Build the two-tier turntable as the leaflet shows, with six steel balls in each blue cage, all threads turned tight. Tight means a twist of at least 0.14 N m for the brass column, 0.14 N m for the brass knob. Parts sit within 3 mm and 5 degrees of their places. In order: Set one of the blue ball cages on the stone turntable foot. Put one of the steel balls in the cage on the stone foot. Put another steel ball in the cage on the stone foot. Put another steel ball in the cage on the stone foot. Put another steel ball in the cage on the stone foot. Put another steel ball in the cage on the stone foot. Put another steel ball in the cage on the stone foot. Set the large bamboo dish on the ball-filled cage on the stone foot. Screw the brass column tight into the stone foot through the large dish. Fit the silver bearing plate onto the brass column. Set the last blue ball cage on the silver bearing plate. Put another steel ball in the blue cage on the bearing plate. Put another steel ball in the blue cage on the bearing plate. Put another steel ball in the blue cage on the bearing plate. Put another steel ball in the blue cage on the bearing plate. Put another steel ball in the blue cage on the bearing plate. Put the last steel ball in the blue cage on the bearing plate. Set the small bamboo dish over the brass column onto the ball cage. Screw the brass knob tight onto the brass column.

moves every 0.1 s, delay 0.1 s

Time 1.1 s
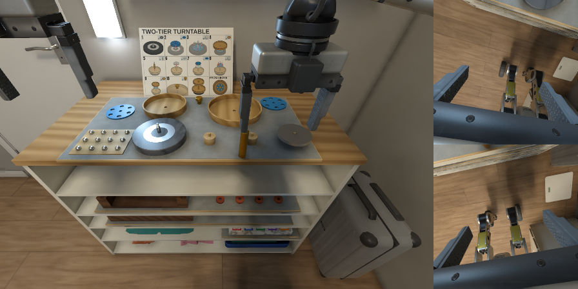C541 R528554316500600500600500504110e595514293 L438538316500600500600500505110e393495262

hold
B504500499
B515500498
B530500496
B543500494
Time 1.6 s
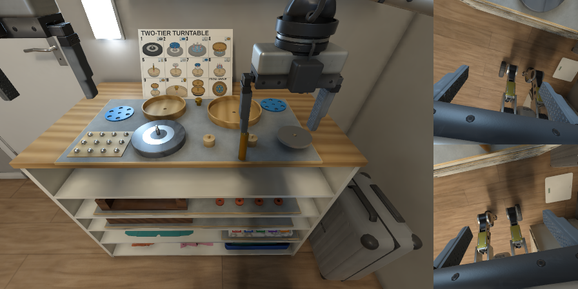C541 R528553316500600500600500504110e595514294 L438538316500600500600500505110e393495262

B553500492
B559499492
B561499492
B558500492
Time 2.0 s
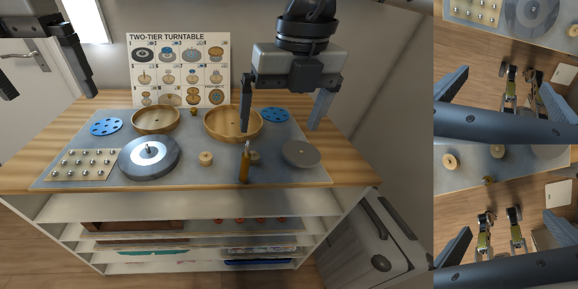C541 R528554316500600500600500504110e595514293 L438538316500600500600500505110e393495261

B551500492
B541500494
B527500496
B512500498
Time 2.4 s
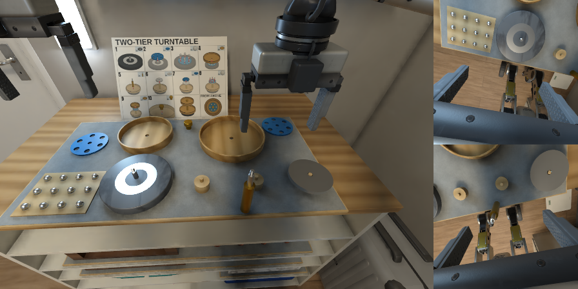C541 R528554316500600500600500504110e595514293 L438538316500600500600500505110e393495261

hold
hold
hold
hold
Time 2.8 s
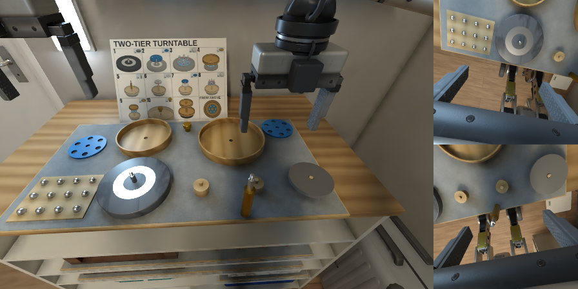C541 R528554316500600500600500504110e595514293 L438538316500600500600500505110e393495262

hold
hold
L497505503500499500500
L492511508500498500500
L485520515500496500500
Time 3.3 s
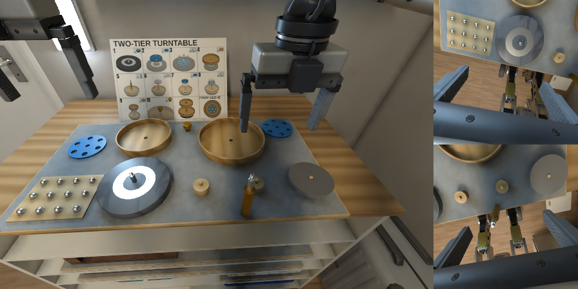C541 R528554316500600500600500504110e595514293 L437540318500600500600500506110e392496262

L479529522500494500500
L475535526500493500500
L474538528500493500500e498514510
L473538528500493500500e499515512
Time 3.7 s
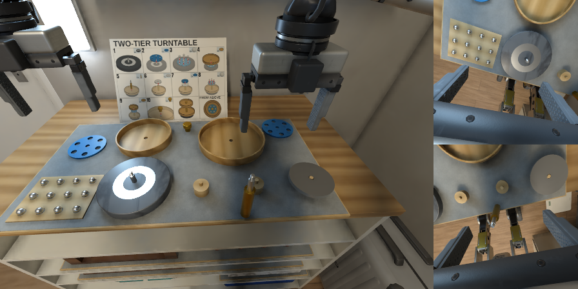C541 R528553316500600500600500504110e595514293 L427554328500600500599500515110e391503266

L473538528501492500500e497522514
L472539529501492500500
L472539529500492500500
L473538529500493501500
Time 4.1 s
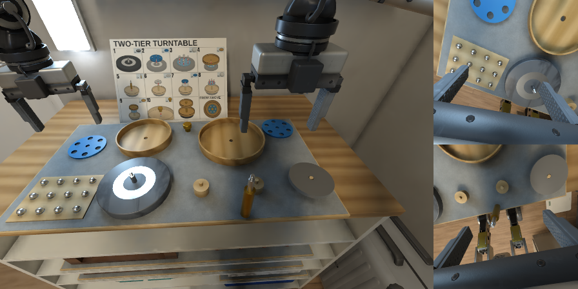C541 R528554316500600500600500504110e595514293 L415571341501600499596500527110e391512273

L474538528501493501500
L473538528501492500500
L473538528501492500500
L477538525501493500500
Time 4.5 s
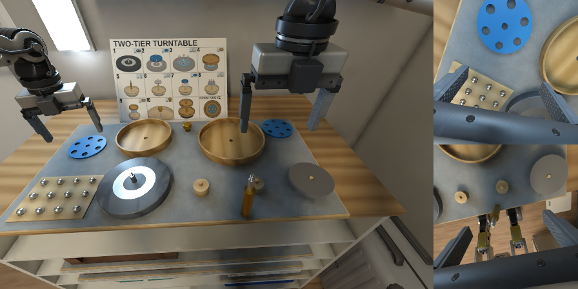C541 R528554316500600500600500504110e595514293 L403587352500600500593500538110e395521282

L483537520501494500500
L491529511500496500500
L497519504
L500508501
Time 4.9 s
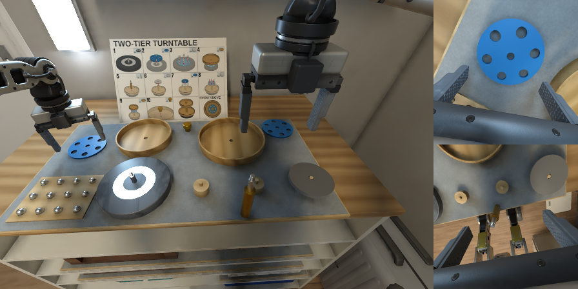C541 R528554316500600500600500504110e595514293 L398600358500600499590500543110e400530287

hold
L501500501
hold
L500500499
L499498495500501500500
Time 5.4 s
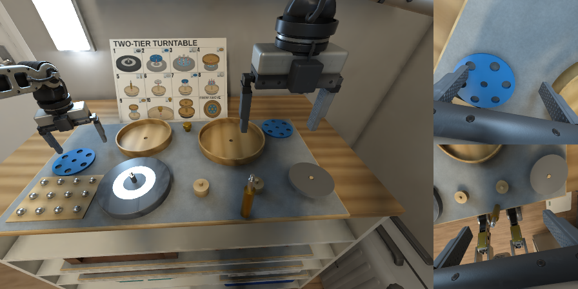C541 R528554316500600500600500504110e595514293 L399601358500600500590500543110e400530287

L498495488500502500500
L497490477500504500500
L497489469501507500500
L497494466501509500500
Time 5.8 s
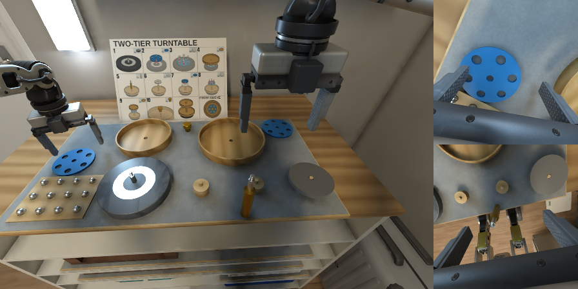C541 R528554316500600500600500504110e595514293 L397597349500600501593500537110e391526279

L497501470500509500500
L498508482
L499511494499502500500
L500508500
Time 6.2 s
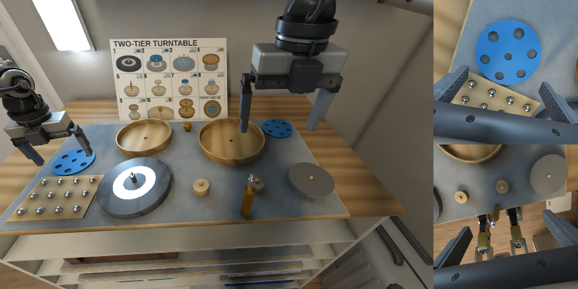C541 R528554316500600500600500504110e595514293 L396600341500600501596500529110e385526272

hold
hold
hold
L500504500
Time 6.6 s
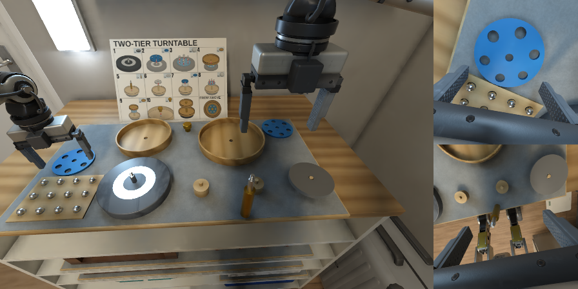C541 R528554316500600500600500504110e595514293 L396600341500600500596500529110e386526272

L500509499
L500514499
L500516500
L499513503
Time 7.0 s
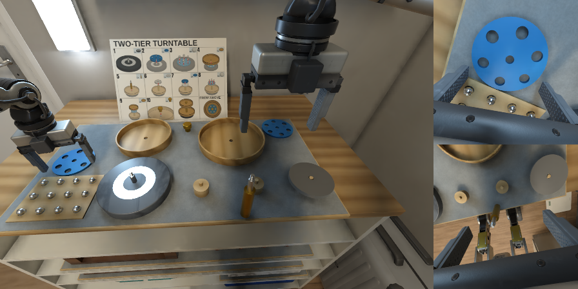C541 R528554316500600500600500504110e595514293 L396606341500600500596500529110e386528273

L498507505
hold
hold
hold
L500500500500500500483
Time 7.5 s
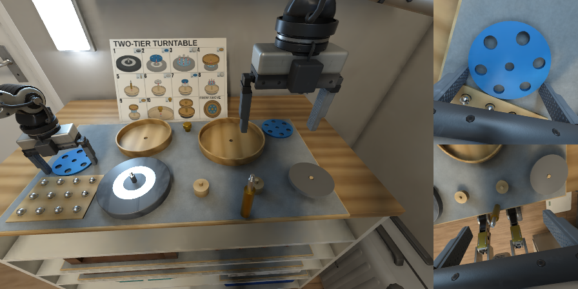C541 R528554316500600500600500504110e595514293 L396607342500600500596500529110e387529274

hold
hold
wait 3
L500494500
L503488499
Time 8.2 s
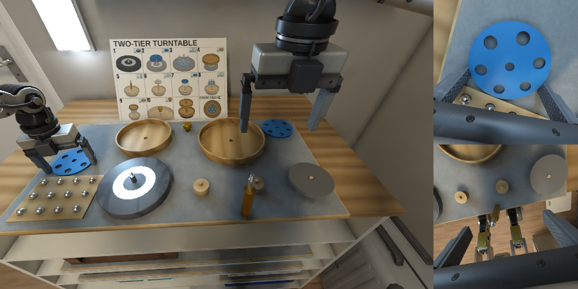C541 R528554316500600500600500504110e595514293 L396607342500600500596500529106e387529274

L514481494500502500500
L526478489500504500500
L536479484500504500500
L543482481500504500500
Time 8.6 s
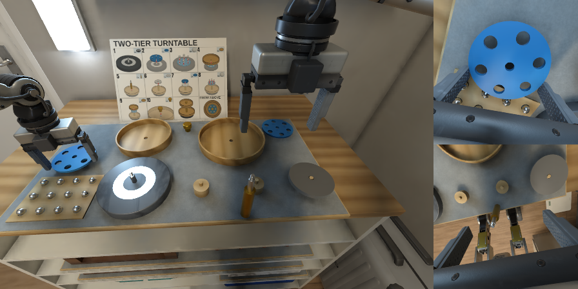C541 R528554316500600500600500504110e595514293 L404599339500600501597500526106e385525271

L545483480500504500500
L545483480500504499500
L546483480499505499500
L546483480499505500500e508487506
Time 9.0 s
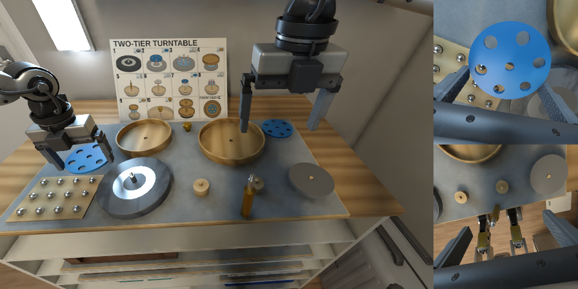C541 R528554316500600500600500504110e595514293 L423592330500600501598500520106e386521270

L546484480500504500500e510486508
L545485481500504499500e512487510
L541490482499505499500e512490511
L535498485499504500500e513494513
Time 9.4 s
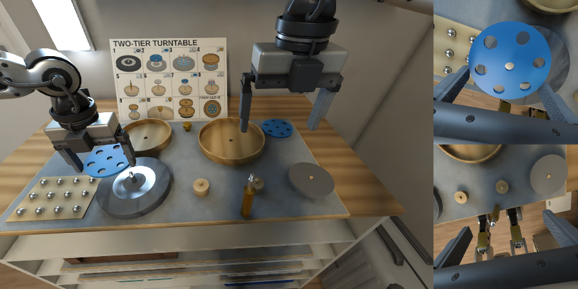C541 R528553316500600500600500504110e595514293 L444585321500600500599500512106e391515275

L521506491500503500500e508498509
L507511497e503502504
hold
L499503500
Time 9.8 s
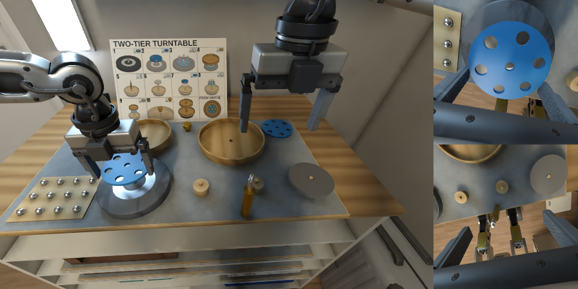C541 R528553316500600500600500504110e595514293 L449588318500600500600500510106e393515277

hold
L500500500
L500501500
L500503500
L500506500
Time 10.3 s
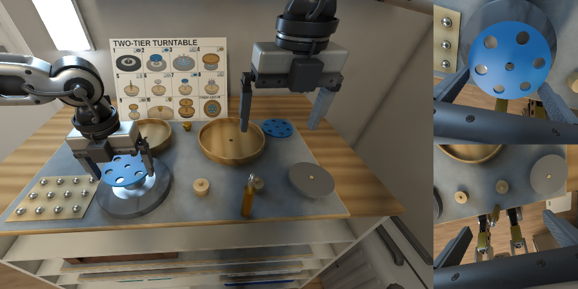C541 R528553316500600500600500504110e595514293 L449588318500600500600500510106e393515277

L500509500
L500510500
L500510500
L501509500
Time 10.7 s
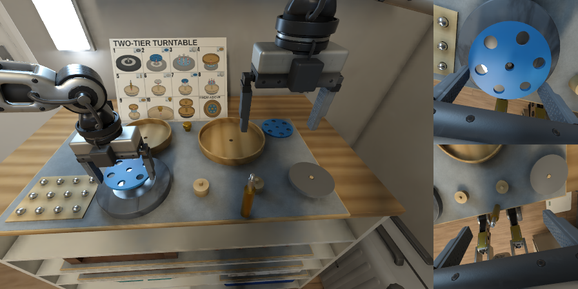C541 R528553316500600500600500504110e595514293 L449592318500600500600500510106e393517278

hold
L500501500
hold
hold
hold
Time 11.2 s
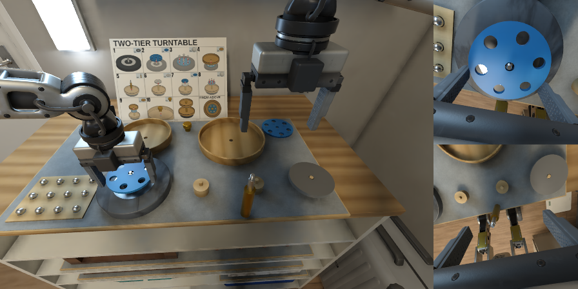C541 R528553316500600500600500504110e595514293 L450594318500600500600500510106e393518278

L500500500
L499501500
L499504500
L500507500
L500510500
L500512500
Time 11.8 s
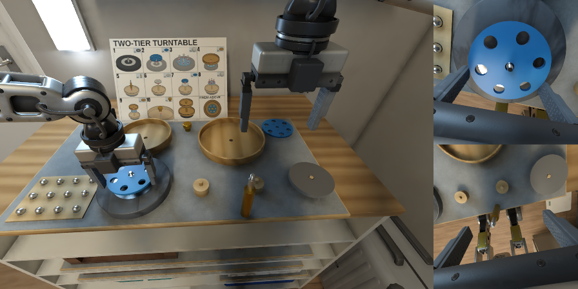C541 R528553316500600500600500504110e595514293 L449597318500600500600500510106e393519279

L500511501
L500509500
L500505500
hold
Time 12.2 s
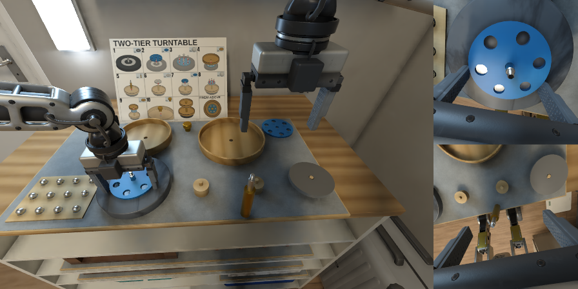C541 R528553316500600500600500504110e595514293 L449600318500600500600500510106e393521280

hold
L500500500500500500510
hold
hold
hold
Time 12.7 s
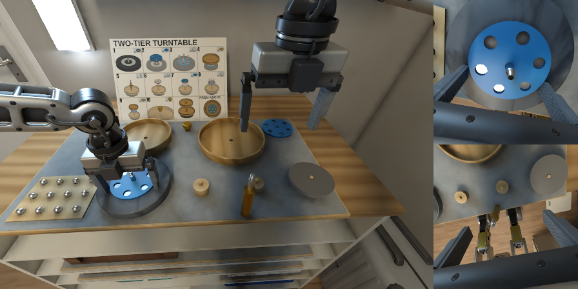C541 R528553316500600500600500504110e595514293 L449600318500600500600500510110e393521280

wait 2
L501496497
L501492494500499500500
L500487495501495500500
L499484498500490500500
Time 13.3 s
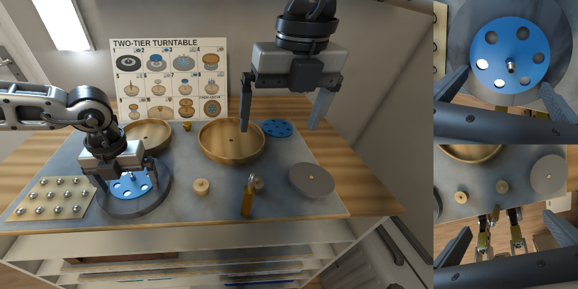C541 R528553316500600500600500504110e595514293 L449596317500600501599500514110e393519278

L496482500500485500500e496491493
L493483501500482499493e497489492
L490486500500481500500e494492490
L487489500500481500480
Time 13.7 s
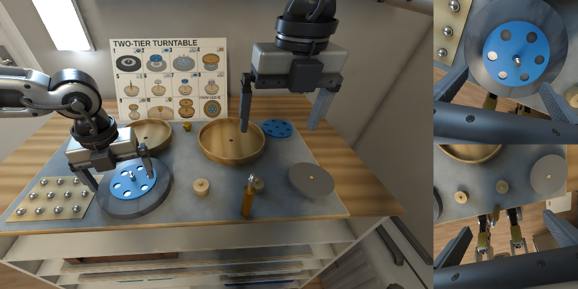C541 R528553316500600500600500504110e595514293 L447590317500600501593499536110e391516275

L483492500499481500500
L480494501499481500467
L477498501500481500500
L473501501500482500481
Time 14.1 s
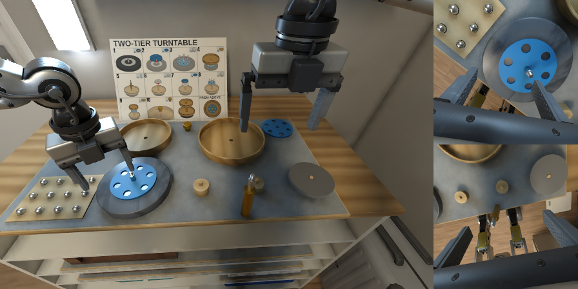C541 R528553316500600500600500504110e595514293 L439588317500600500579499561077e386516269

L470504501500482500500
L469507502500481500487
L471509502500481500500
L474510501500482500488
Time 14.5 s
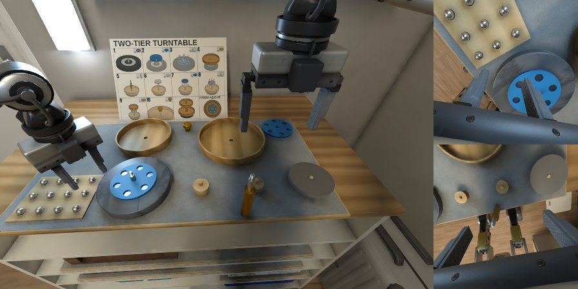C541 R528553316500600500600500504110e595514293 L426590318501600500559499581052e381520263

L480512501500482500500
L485513501500481500489
L490513501500482501500
L494513500500485501500
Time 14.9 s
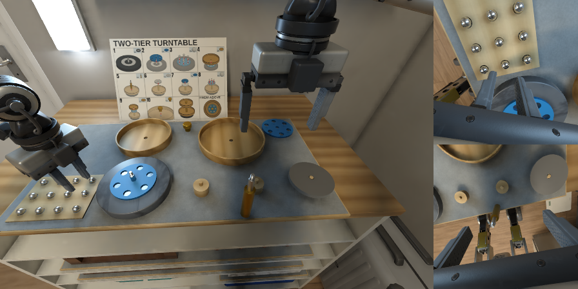C541 R528553316500600500600500504110e595514293 L419596318500600500533500595029e379523260

L498512500500490500500
L499510500500494500500
L500506500500498500500
L500502500500500500497
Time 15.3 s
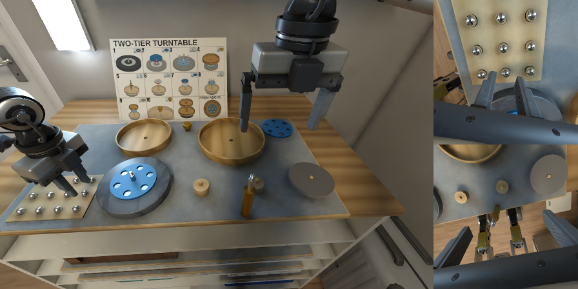C541 R528553316500600500600500504110e595514293 L418600318500600500525500597029e379524261

L500500500
hold
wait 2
L501506500
L501512500
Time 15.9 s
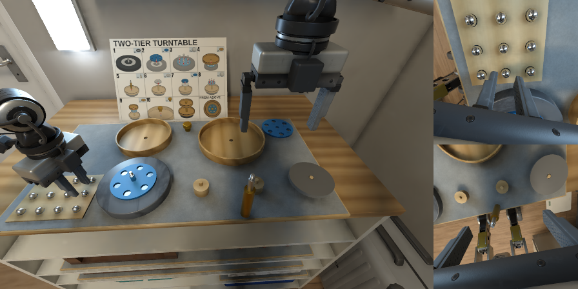C541 R528553316500600500600500504110e595514293 L418600318500600500525500597026e379525261

L500514500
L500513500e499508501
L500508500
hold
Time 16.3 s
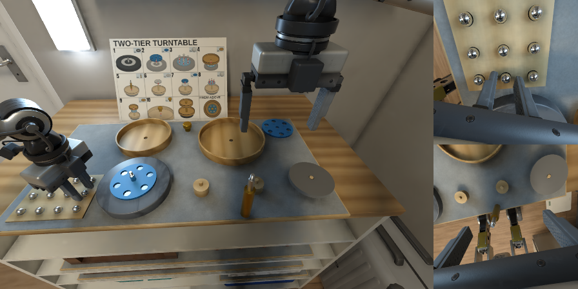C541 R528553316500600500600500504110e595514293 L418606318500600500526500597026e379527262

hold
L500500500500500500484
hold
hold
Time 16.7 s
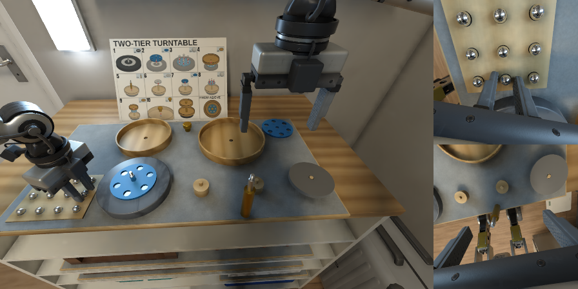C541 R528553316500600500600500504110e595514293 L418606318500600500525500597015e379527262

hold
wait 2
L500494500
L502487500
L511478503
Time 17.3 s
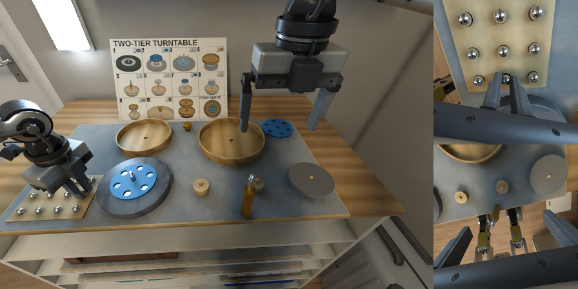C541 R528553316500600500600500504110e595514293 L419603318500600500525500597015e379527261

L522472506
L534471510
L542475512
L546480512
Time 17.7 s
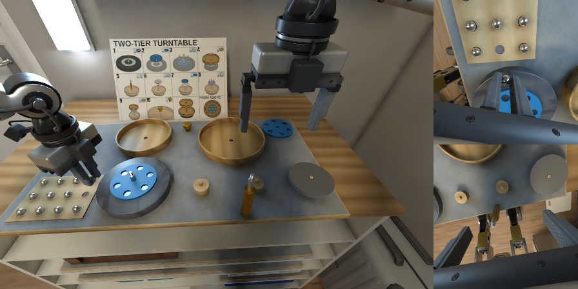C541 R528553316500600500600500504110e595514293 L432592322500600500525500597015e385522269

L548484512e528485531
L549491513e532487532
L548500513
L535516510
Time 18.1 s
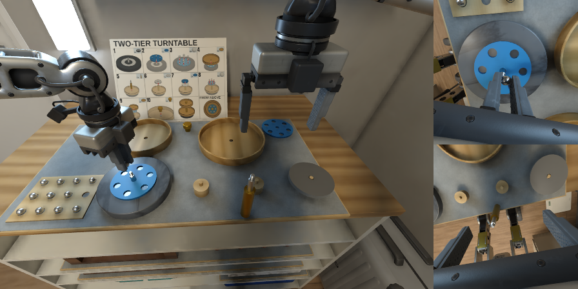C541 R528554316500600500600500504110e595514293 L454589328500600500526500597015e398517283

L520529506
L508528502
L502519500
L500509500
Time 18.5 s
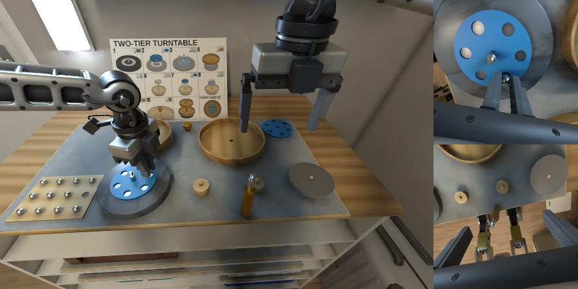C541 R528554316500600500600500504110e595514293 L458598328500600500525500597015e402521288

hold
hold
hold
L500500500500500500512
hold
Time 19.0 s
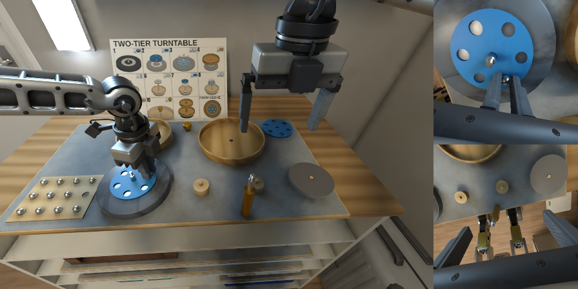C541 R528554316500600500600500504110e595514293 L458599329500600500525500597025e402522288

hold
hold
L500497500
L500492500
L497483500
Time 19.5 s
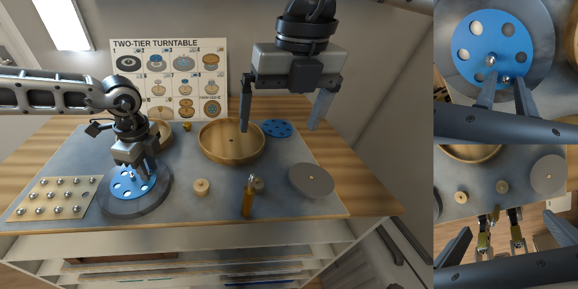C541 R528554316500600500600500504110e595514293 L458598329500600500525500597027e402521288

L492474500
L480474500
L466483500e480493480
L455495500e476499477
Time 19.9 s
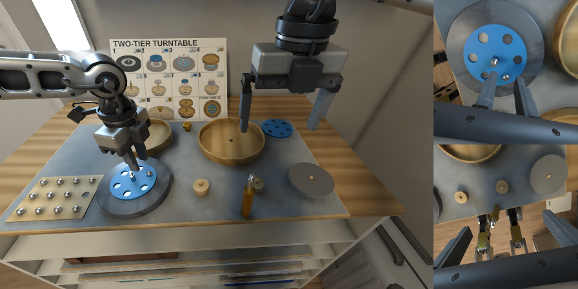C541 R528554316500600500600500504110e595514293 L447588329500600501526499597027e396518282

L452505499
L452511499
L453515500
L457516500
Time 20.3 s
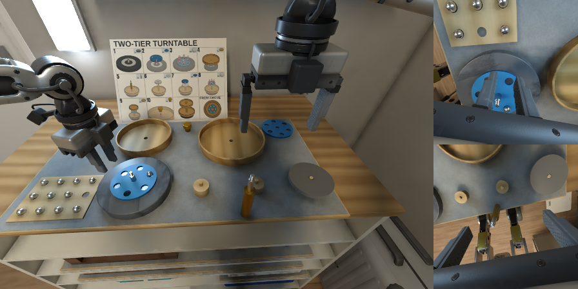C541 R528554316500600500600500504110e595514293 L429592329501600500525500597027e386522272

L463517499
L474516500
L487515500
L496510500
